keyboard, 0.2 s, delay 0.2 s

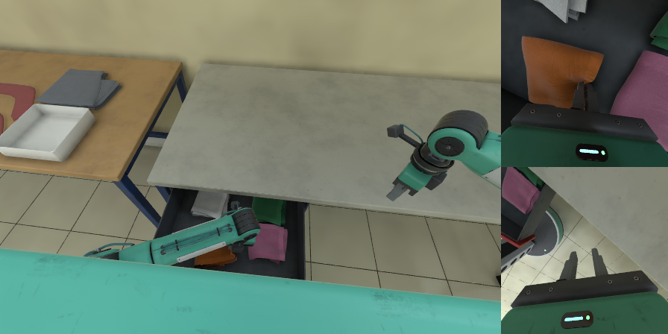R 376 506 285, 0 100 0, 73 0 68, 29. L -68 817 237, -25 97 -2, 97 25 4, 4. Base. Head 6 54. Camera 1470, 0 81 58, 100 0 0

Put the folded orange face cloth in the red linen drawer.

L> a1 r6 s1 x2
